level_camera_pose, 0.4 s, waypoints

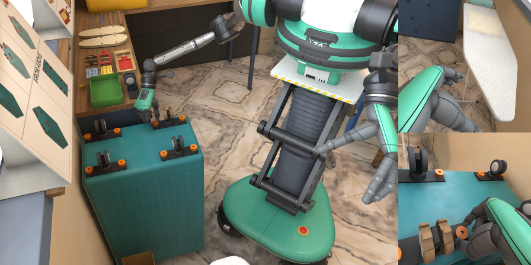R -194 836 965, 22 97 -11, -43 0 -90, 10, tips 15 29 124, 15 63 125, 7 43 73, -10 40 64, -21 39 58. L 261 458 381, -67 70 -23, -51 -21 84, 96, tips 15 12 123, 21 -106 124, 4 -106 125, -13 -107 122, -28 -104 102. Base. Camera 1568, -1 68 73, 100 2 0
R452709491522597489457500410010t500500500i500500500m500500500r500500500l500500500 L565615345433570477449479584096t500500500i500500500m500500500r500500500l500500500 B500500500

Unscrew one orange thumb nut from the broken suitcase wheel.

R452709491522597512548500412000t501513496i502488496m500500496r500500496l501501496
